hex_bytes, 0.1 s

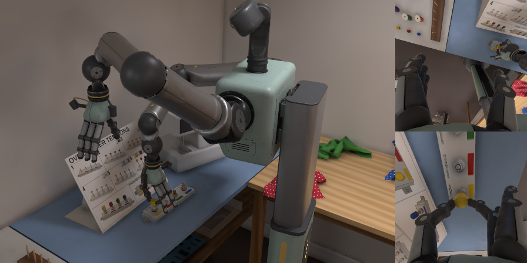R -149 972 1437, 0 100 0, 81 0 -58, 20, tips 0 -20 144, 23 87 141, 0 18 146, -23 78 145. L -270 618 1197, 0 100 0, 41 0 91, 126, tips 0 76 145, 23 -74 147, 0 -74 147, -23 -74 147. Base. Camera 1047, 1 43 90, 100 -2 0

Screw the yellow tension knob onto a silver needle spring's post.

8017F88007F67FAABFF50800800800800800800800800800800800800800800800800800800000800800800800800800800800800800800800800800800
